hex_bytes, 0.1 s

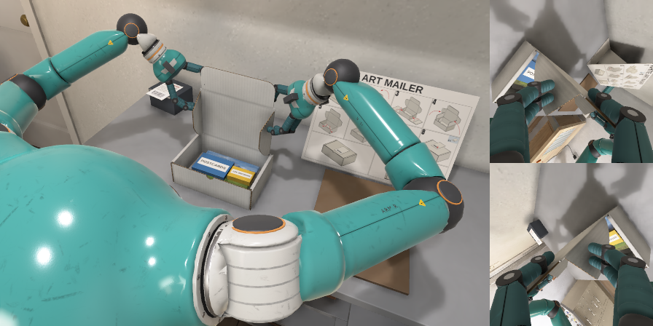R 97 485 734, -50 73 46, 24 63 -74, 51, tips 0 -35 145, 12 33 146, -12 35 147. L -100 487 816, 68 73 -4, 70 -62 36, 51, tips 0 34 146, 12 -33 146, -12 -35 147. Base. Camera 1503, 3 67 75, 100 -5 0

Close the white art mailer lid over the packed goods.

7C68498218187BB7A09A18008008008008008008008008007CD7B481A7F67BE85E9C8800800800800800800800800800800800800
